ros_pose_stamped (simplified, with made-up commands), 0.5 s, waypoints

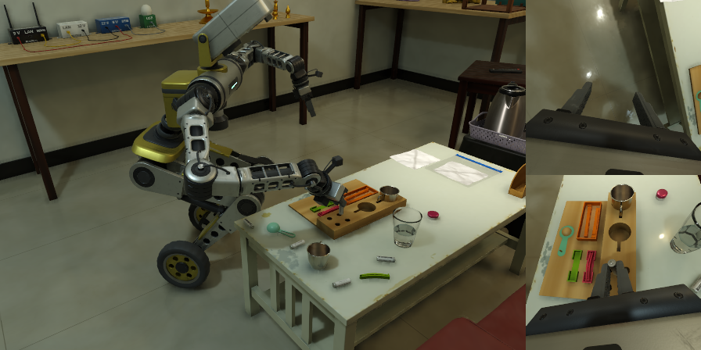R 495 -262 93, 43 53 -73, 84 -54 10, 13. L 355 330 173, 34 0 -94, 23 -97 8, 74. Base. Camera 491 -1382 780, -18 86 -47, 98 19 -3
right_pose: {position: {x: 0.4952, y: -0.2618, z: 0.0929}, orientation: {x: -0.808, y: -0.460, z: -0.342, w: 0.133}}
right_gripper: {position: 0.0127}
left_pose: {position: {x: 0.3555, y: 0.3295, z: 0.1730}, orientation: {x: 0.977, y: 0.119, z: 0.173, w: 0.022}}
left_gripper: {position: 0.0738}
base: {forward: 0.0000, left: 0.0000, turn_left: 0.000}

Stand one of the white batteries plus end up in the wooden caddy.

right_pose: {position: {x: 0.4902, y: -0.2529, z: 0.0849}, orientation: {x: -0.797, y: -0.415, z: -0.387, w: 0.205}}
right_gripper: {position: 0.0078}
